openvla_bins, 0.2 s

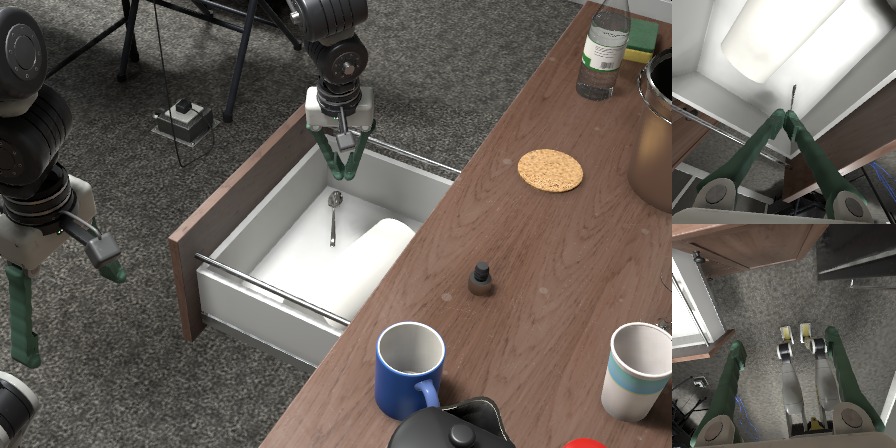R -290 95 1007, -2 72 70, -50 60 -63, 124. L 13 -89 1496, 5 63 77, -100 -2 8, 0. Camera 1153, 2 -72 -69

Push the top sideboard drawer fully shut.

128 128 128 128 128 128 255 119 109 116 122 148 132 0
